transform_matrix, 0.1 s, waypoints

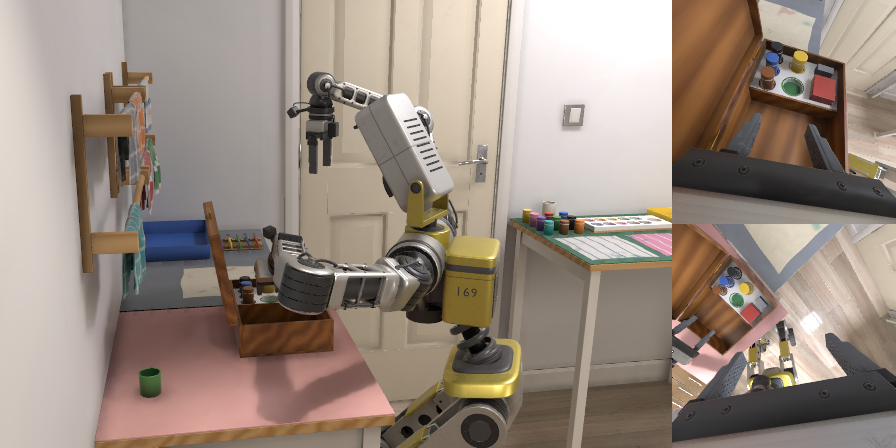R 357 -189 377, 0 0 -100, 0 -100 0, 110. L 378 94 128, 38 -62 -68, -86 -52 0, 61. Base. Camera -197 1631 716, 26 -93 -25, -96 -27 2
right matrix: 1.000 0.001 0.000 0.357 0.001 -1.000 0.001 -0.189 0.000 -0.001 -1.000 0.377; gripper: 0.110
left matrix: 0.355 -0.856 0.377 0.378 -0.585 -0.518 -0.624 0.094 0.729 0.001 -0.684 0.128; gripper: 0.061
base: 0.000 0.000 0.000

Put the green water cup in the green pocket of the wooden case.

right matrix: 1.000 0.000 0.000 0.356 0.000 -1.000 -0.001 -0.189 0.000 0.001 -1.000 0.377
left matrix: 0.346 -0.860 0.374 0.363 -0.586 -0.510 -0.630 0.163 0.733 -0.001 -0.681 0.128; gripper: 0.060
